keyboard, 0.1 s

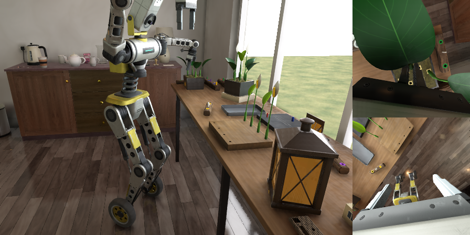R 42 12 1144, 0 100 0, -46 0 -89, 110. L 100 350 2080, -23 97 9, 35 0 94, 11. Base. Camera 1315, 0 35 94, 100 -1 0

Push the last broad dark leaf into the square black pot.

L> f2 x11
